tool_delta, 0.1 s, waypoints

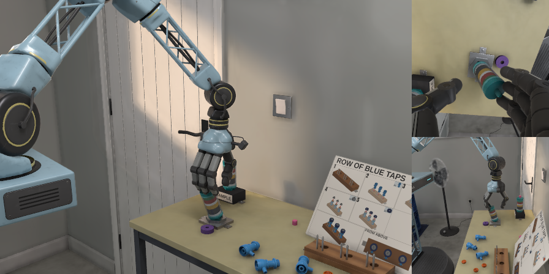R 22 525 1452, -5 100 -3, -63 -5 -78, 75, tips 0 -46 176, 30 44 178, 0 52 178, -30 44 176. Camera 1387, -1 25 97, 100 2 0

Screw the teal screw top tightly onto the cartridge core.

R501500508501501498488t500498499i500501500m500496500r500514502
